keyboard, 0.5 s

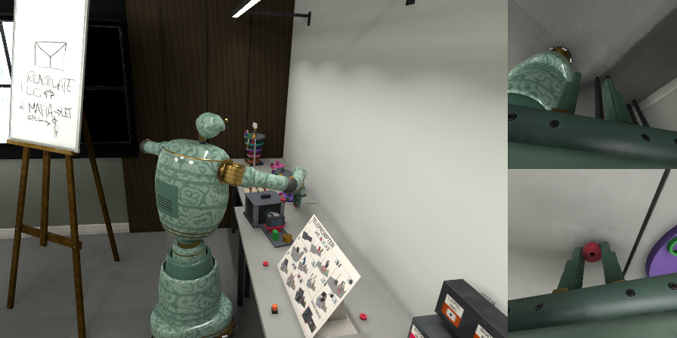R 307 892 1804, 1 100 0, -55 0 84, 24. L -375 866 1985, -1 100 -1, 77 1 64, 32. Base. Camera 919, 1 35 94, 100 -4 0

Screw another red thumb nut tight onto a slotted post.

R> a59 r77 s21 q12 x24
